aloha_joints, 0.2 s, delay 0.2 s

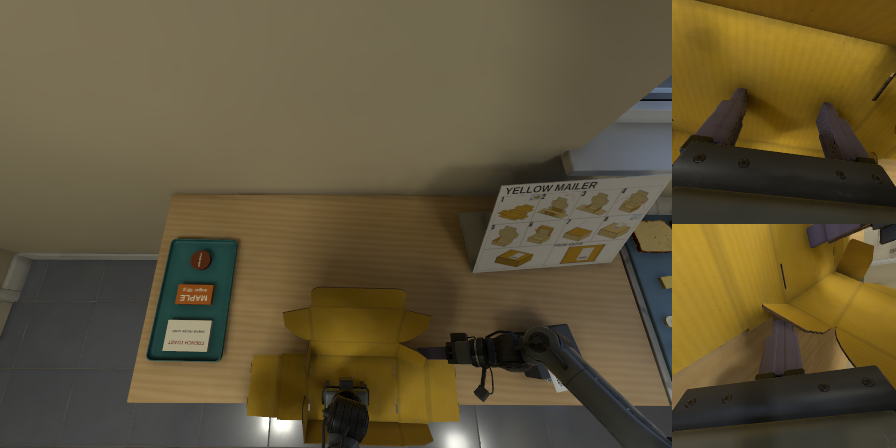R joints -11 47 -32 79 -56 21 74, 200 -225 877, -2 84 -54, 3 54 84, 0. L joints -17 8 -73 91 58 -64 16, 118 -22 857, 16 0 -99, 1 100 0, 79. Torso joints 737. Base. Head 0 69. Camera 216 0 1764, 36 0 -93, 0 -100 0
[-0.289, 0.137, -1.276, 1.585, 1.017, -1.109, 0.273, 0.84, -0.196, 0.827, -0.559, 1.383, -0.974, 0.370, 1.298, 0.00, 0.737, 0.000, 0.000, 0.000, 0.002, 1.200]

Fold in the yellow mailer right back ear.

[-0.300, 0.133, -1.253, 1.554, 0.967, -1.073, 0.306, 0.85, -0.607, 0.791, -0.407, 1.686, -0.576, 0.277, 1.171, 0.01, 0.735, 0.000, 0.000, 0.000, 0.004, 1.200]
